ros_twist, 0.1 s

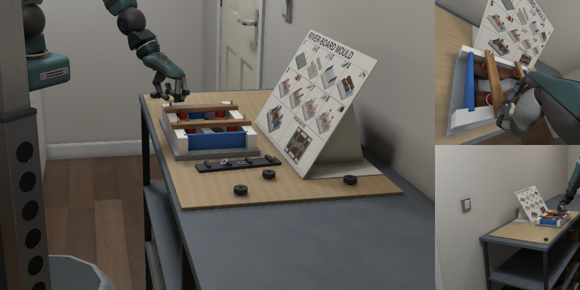R 85 -508 960, 0 0 -100, 2 -100 0, 7, tips 17 31 107, 18 62 108, 6 44 68. Base. Camera -1198 -1437 1405, 80 49 -34, 52 -85 2

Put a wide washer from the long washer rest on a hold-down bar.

twist: {linear: {x: 0.002, y: -0.003, z: -0.032}, angular: {x: 0.00, y: 0.00, z: 0.00}}
gripper: {position: 0.003}
thumb: {thumb_x: 0.000, thumb_y: 0.000, thumb_z: 0.000}
index: {index_x: 0.000, index_y: 0.000, index_z: 0.000}
middle: {middle_x: 0.000, middle_y: 0.000, middle_z: 0.000}
cmd_vel: {linear: {x: 0.000, y: 0.000}, angular: {z: 0.00}}
